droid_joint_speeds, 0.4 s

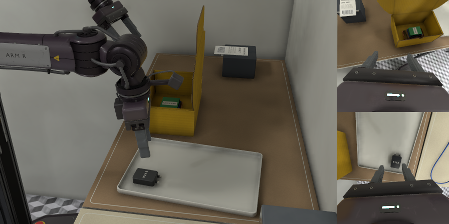R joints -24 -4 6 116 10 -84 -13, 347 -267 95, 13 -2 -99, -8 -100 1, 51. L joints -44 -4 24 129 -56 -35 8, 321 212 158, 58 -33 -74, -50 -87 0, 83. Torso joints 945. Base. Camera 336 -977 593, 7 86 -51, 100 -9 -1

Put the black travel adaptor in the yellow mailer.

[0.03, -0.12, 0.15, -0.16, 0.02, 0.14, 0.01, 0.54, 0.00, 0.00, 0.00, 0.00, 0.00, 0.00, 0.00, 0.25, 0.000, 0.000, 0.000, 0.000]
